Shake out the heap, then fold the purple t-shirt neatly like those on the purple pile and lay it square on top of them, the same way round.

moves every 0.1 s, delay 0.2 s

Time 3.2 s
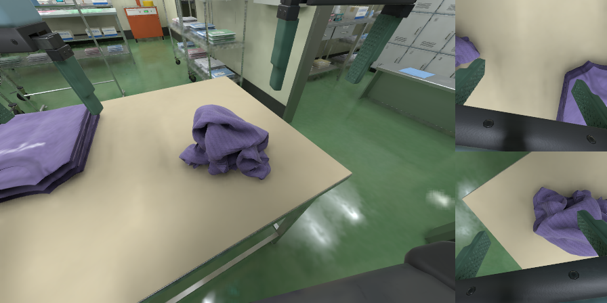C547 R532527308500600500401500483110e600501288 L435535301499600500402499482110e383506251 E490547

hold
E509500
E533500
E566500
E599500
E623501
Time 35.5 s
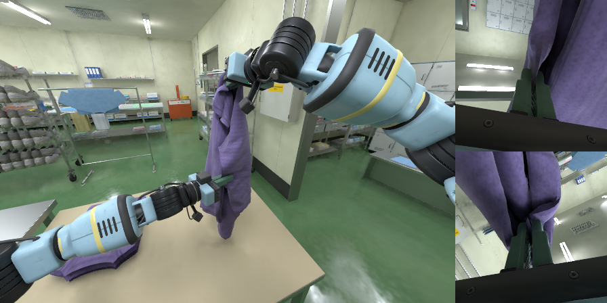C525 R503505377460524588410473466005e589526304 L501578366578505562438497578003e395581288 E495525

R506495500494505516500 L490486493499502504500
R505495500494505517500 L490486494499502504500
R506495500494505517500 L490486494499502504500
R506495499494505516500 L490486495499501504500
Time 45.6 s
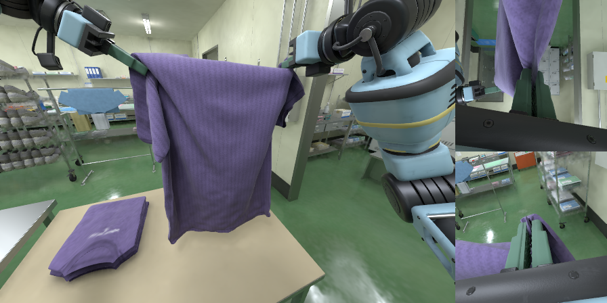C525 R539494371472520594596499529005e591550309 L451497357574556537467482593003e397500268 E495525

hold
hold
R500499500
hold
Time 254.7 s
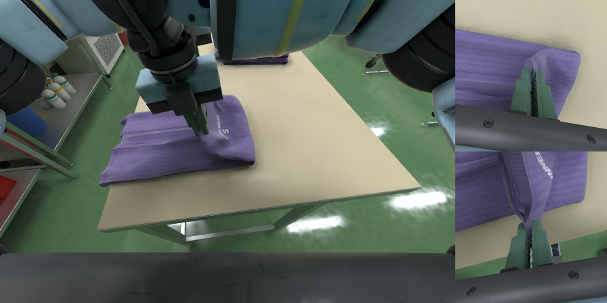C555 R487563306514599502598486513005e556514295 L479563360513599507598486513004e425524298 E500555

B496531500
B496528500
B496526500
B497524500
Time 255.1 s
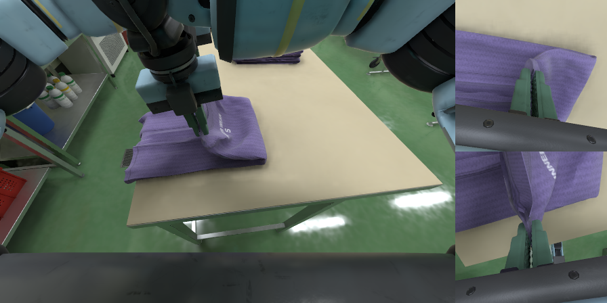C555 R487563306514599502598486513005e556514295 L479563360513599507598486513004e425524298 E500555

B497521500
B497518500
B498515500
B499512500
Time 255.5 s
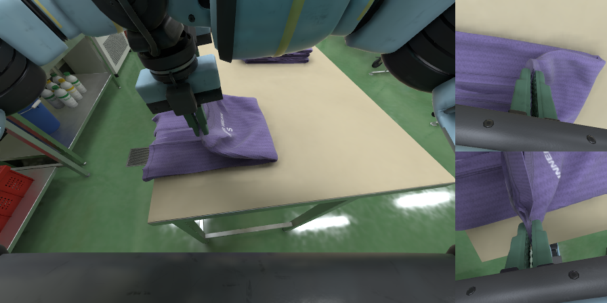C555 R487563306514599502598486513005e556514295 L480563360513599507598486513004e425524298 E500555

B499509500
B499506500
hold
hold
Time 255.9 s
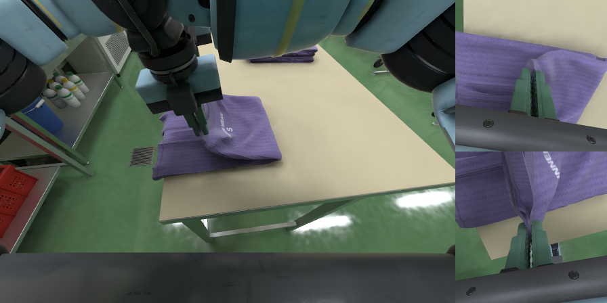C555 R487563306514599502598486513005e556514294 L479563360513599507598486513004e425524298 E500555

hold
hold
hold
hold
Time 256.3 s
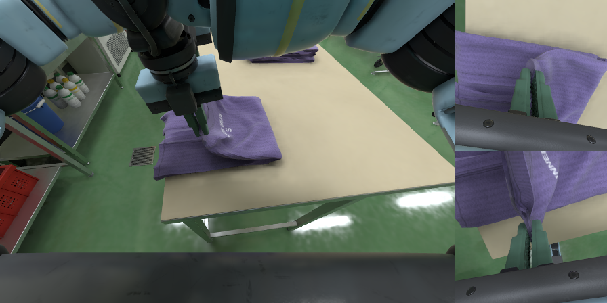C555 R487563306514599502598486513005e556514295 L479563360513599507598486513004e424524298 E500555

hold
hold
Re500506502
Re500513504
Re498517505
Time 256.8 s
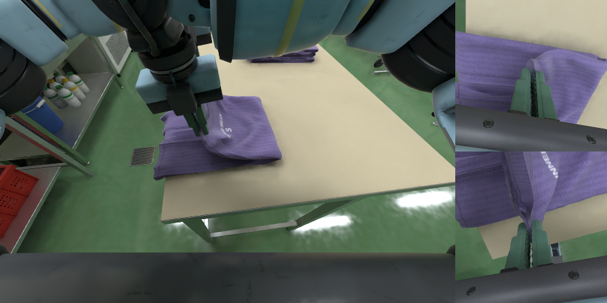C555 R487563306514599502598486513005e556514295 L479563360513599507598486513004e424524298 E500555

R497503499 L497502499
R491507498 L491506498499500500500
R486510497 L487511497
R485511497 L486512497499500500500
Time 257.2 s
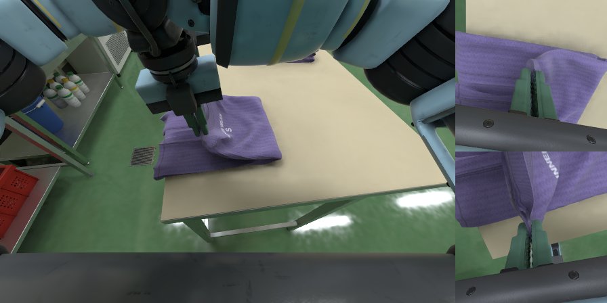C555 R487563305514599502598486513005e555519296 L479563360513599507598486513004e424524297 E500555

R486511497 L486511497498500500500
R486511497 L486510496
R486511497 L486511496499500499500
R485511497 L486511497499500499500
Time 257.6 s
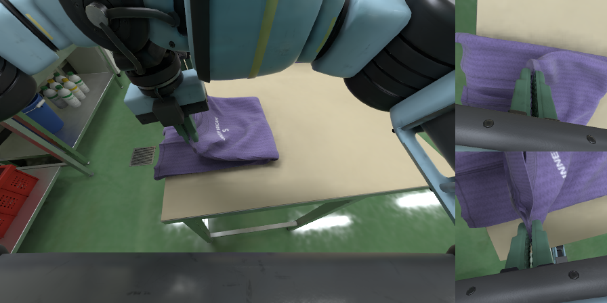C555 R481568304514599502598486513005e549521296 L473568358513599505598487513004e418527297 E500555

R485511497 L487511497498500500500
R486511497 L487510497
R490508498 L489508497499501500500
R495504499
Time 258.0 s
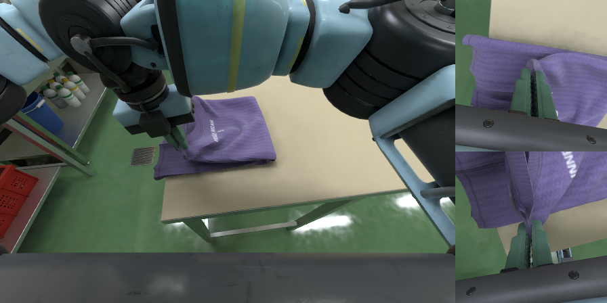C555 R474572303514599502598486513005e543524295 L467573357514599503598486513004e412530296 E500555

R499501500
hold
hold
hold
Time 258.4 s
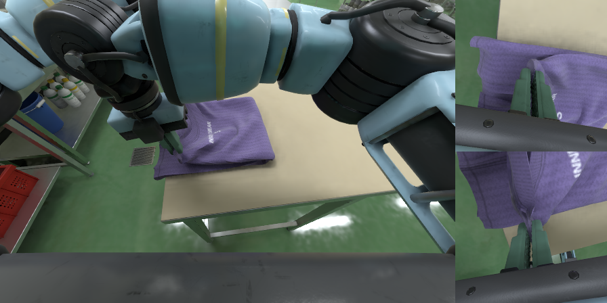C555 R472575303514599502598486513005e541525295 L464575356514599502598486512004e410531295 E500555

R501500500 L501500500 B500501500
R503500500 L503500501 B500502500
R504500500 L504500501 B500504500
R505500500 L505500500 B500505500
R506500501 L506500500 B499506500
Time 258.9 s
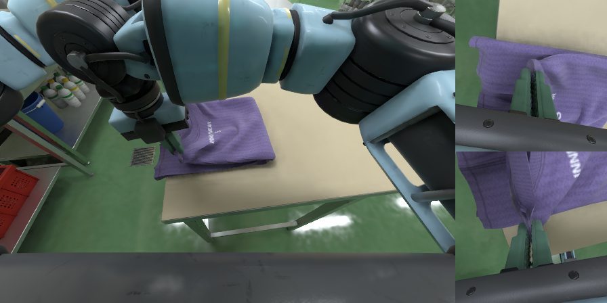C555 R472575303514599502598486513005e541525295 L465575356514599502598486513004e410531295 E500555

R508500501 L508500501 B499508500
R509499500 L509500500 B499509500
R509500500 L509500501 B500510500
R510500501 L510500501 B499511500
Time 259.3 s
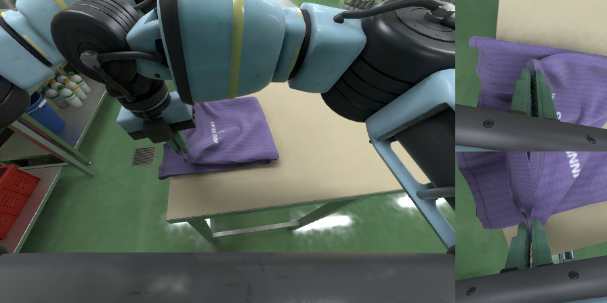C555 R475575303514599502598486513005e544525296 L468575357513599502598486512004e413531296 E500555

R512500501 L512500501 B499512500
R513500501 L513500500 B499512500
R513500501e515496501 L514500501 B499513500
R515500502 L514501502 B499514500
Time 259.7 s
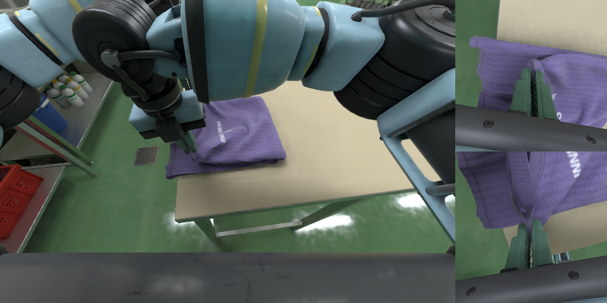C555 R480575303514599502598486513005e549525297 L473575357514599502598486512004e417531297 E500555

R515499501 L515500501 B499515500
R515499500 L515498501 B499516500
R516500501 L516500500 B499516500
R516500501 L516500501 B499516500
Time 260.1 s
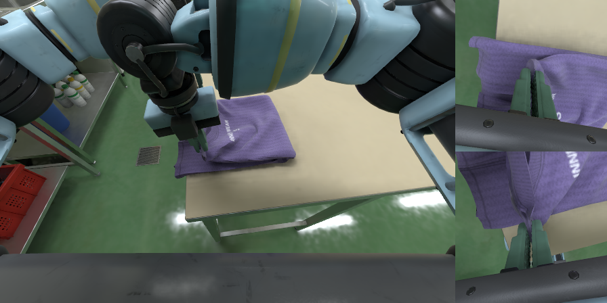C555 R487573303514599502598486513005e556523297 L480574357514599502598486512004e422530298 E500555

R516500501499500500500 L517500502 B499517500
R516500501 L517500501 B499517500
R516500501 L516500501 B499517500
R517500501 L516500501 B499517500
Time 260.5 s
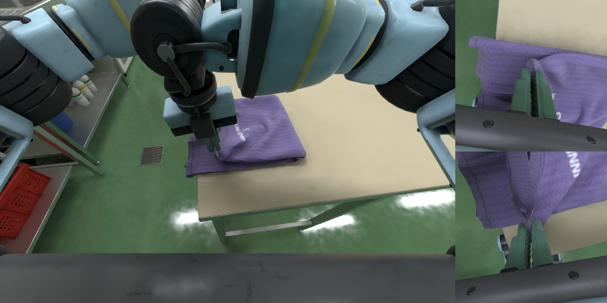C555 R494573304514599502598486513005e563523297 L487574358514599502598486512004e429530299 E500555

R517500502 L517500501 B499517500
R517500502 L517500501 B499516500
R516500501 L516500501 B498516500
R516500501 L516500501 B498516500
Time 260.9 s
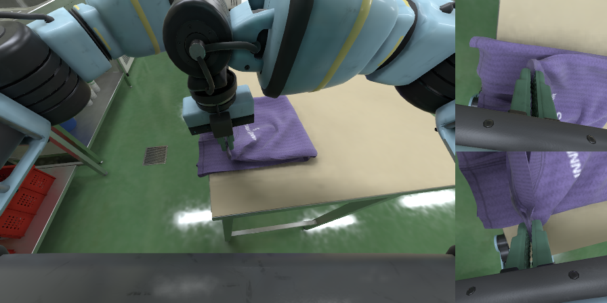C555 R501573304514599502598486513005e570523297 L494574358514599502598486512004e436530299 E500555

R515500501 L515500501 B499515500
R514500501 L514500502 B499514500
R514500501 L514500502 B499514500
R513500501 L514500500 B499513500
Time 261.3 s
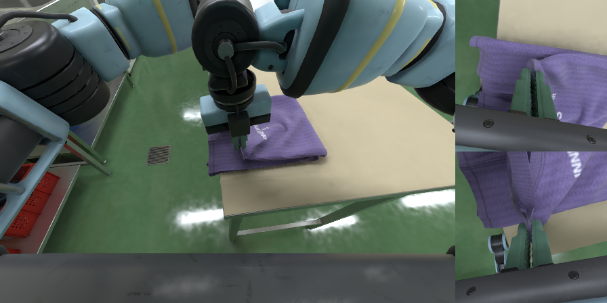C555 R508574305514599502598486513005e577524297 L501574358514599502598486512004e444530299 E500555

R512500501 L512500500 B499512500
R512500501 L511500501 B500511500
R510500501 L511500501 B500511500
R509500501 L509500501 B499509500
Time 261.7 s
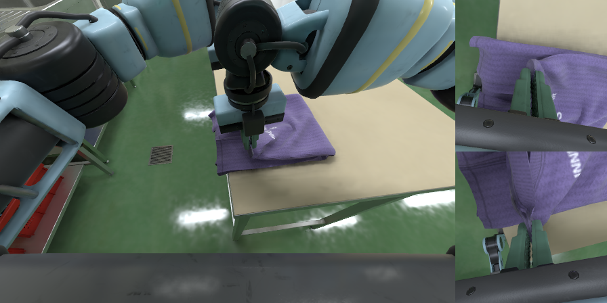C555 R514574305514599502598486513005e582524295 L506574359514599502598486512004e451530298 E500555

R508500500 L508500501 B499508500
R507499499 L508499500 B499507500
R506500501 L506500500 B500506500
R504500501 L503500501 B500504500
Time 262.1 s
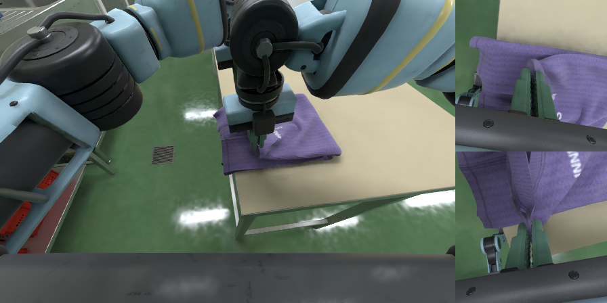C555 R517574305514599502598486513005e586525295 L510574359514599502598486512004e457530297 E500555

L503500501 B500503500
R502500500
hold
hold
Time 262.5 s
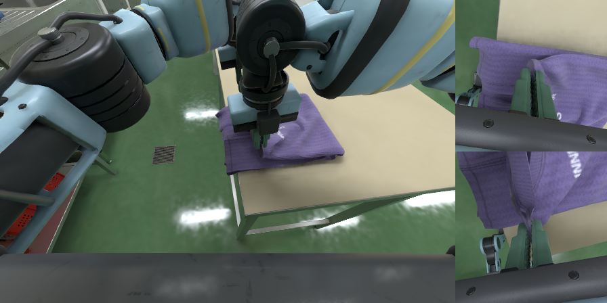C555 R519573305514599502598486513005e587525294 L512574359513599502598486512004e460529296 E500555

hold
hold
R496503499500500498500 L496503500500500498500
R493506499501500495500e487491502 L493506499501500495500
R491508499501500494500e483488502 L490508499501500494500
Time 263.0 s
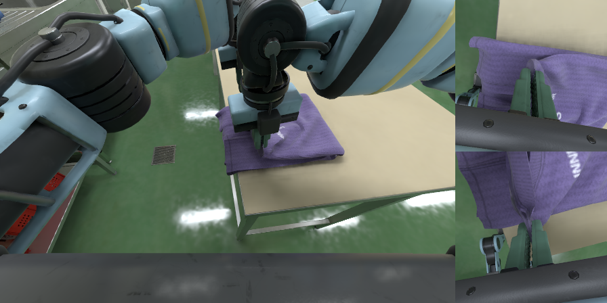C555 R519574305514599502598486513005e588525294 L512574359513599502598486512004e460529296 E500555

R491507499501500494500e483490502 L491507498500500494500
R492507498501500495500e482492502 L492507498500500494500
R492507498501500495500e482491501 L492507498501500494500
R491507499501500494500e479491501 L491508499501500494500
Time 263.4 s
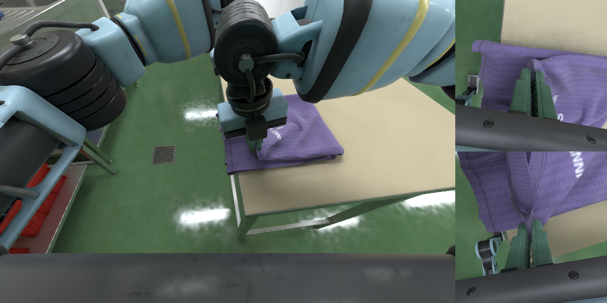C555 R516576305522598503597478513005e581521295 L509576359521598503597479512004e447532299 E500555

R492507499501500494500e480493501 L491507499500500494500
R492506499501500495500e481496501 L492506499500500494500
R492507498501500495500 L492508498500500495500
R492507498501500494500 L492507498501500495500
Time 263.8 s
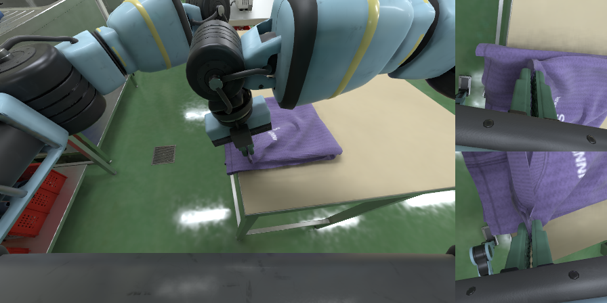C555 R512580304530595504595470512005e572518296 L505580358530595504595470512004e436536300 E500555

R492507498501500494500e479495499 L491507499501500494500
R491507498501500494500e478493498 L491507499500500494500
R491507499501500495500e478495498 L492506498500500494500
R492507499500500495500e480497498 L492506498501500494500
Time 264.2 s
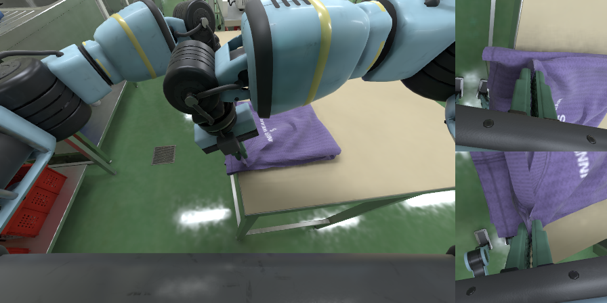C555 R509582303538592505592462512005e563517296 L501583357537593505592462512004e427540299 E500555

R492507498500500495500e480502499 L491508498501500494500
R491507499501500494500 L491507499501500494500
R492507499501500495500 L493506499501500495500
R495504499501500497500 L496504499500500497500
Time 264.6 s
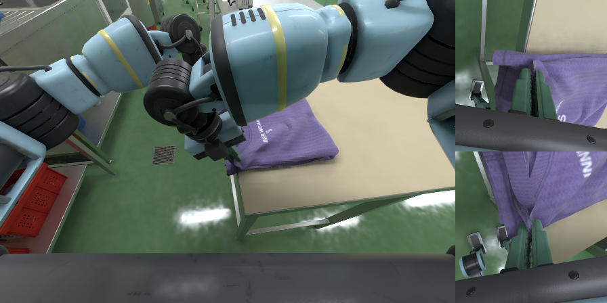C555 R505586303545589506588455512005e554516295 L498586357545589506588454511004e419545298 E500555

L498501500
hold
hold
hold
